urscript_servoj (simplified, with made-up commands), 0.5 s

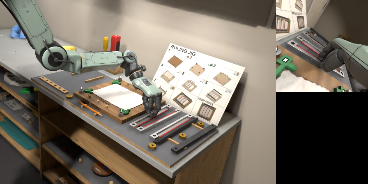R joints 17 20 69 -47 -78 81, 587 -316 796, 0 -19 -98, -3 -98 19, 4, tips 19 40 148, 31 63 150, 8 64 149, -14 50 70. Torso joints 696. Base. Camera -349 -937 1406, 72 55 -42, 64 -75 12
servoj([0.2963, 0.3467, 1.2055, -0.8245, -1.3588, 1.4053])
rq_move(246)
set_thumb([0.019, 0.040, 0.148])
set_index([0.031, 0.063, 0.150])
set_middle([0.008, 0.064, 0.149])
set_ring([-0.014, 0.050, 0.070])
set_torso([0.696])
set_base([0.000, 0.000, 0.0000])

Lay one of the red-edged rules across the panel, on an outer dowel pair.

servoj([0.2260, 0.3165, 1.4304, -0.8181, -1.5416, 1.3096])
rq_move(255)
set_thumb([0.021, 0.058, 0.143])
set_index([0.029, 0.053, 0.146])
set_middle([0.008, 0.058, 0.146])
set_ring([-0.014, 0.051, 0.067])
